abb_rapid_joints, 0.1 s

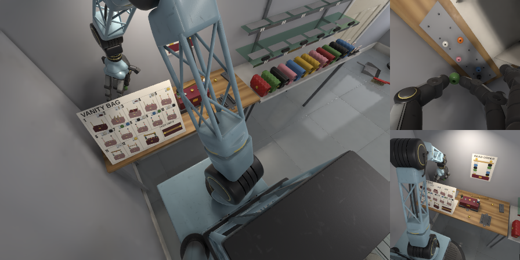R joints -14 25 1 105 6 40 -125, 712 186 207, 15 11 -98, -70 71 -3, 17, tips 0 -23 175, 30 94 176, 0 17 177, -30 98 175. Torso joints 464. Camera -1 170 799, 44 -25 -86, -49 -87 0
MoveAbsJ [-13.7,24.6,0.8,105.0,5.7,40.4,-124.6], vmax, fine, tool0;
g_MoveTo 17.1;
Set_thumb [0.0,-23.0,174.8];
Set_index [30.3,94.2,175.9];
Set_middle [0.0,17.4,177.1];
Set_ring [-30.3,98.0,175.4];
Set_torso [463.9];

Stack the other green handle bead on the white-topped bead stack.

MoveAbsJ [-9.2,22.1,-0.3,106.3,6.6,42.1,-125.1], vmax, fine, tool0;
g_MoveTo 2.1;
Set_thumb [0.0,-9.7,170.2];
Set_index [30.3,94.3,175.8];
Set_middle [0.0,-2.0,168.8];
Set_ring [-30.3,97.5,175.6];
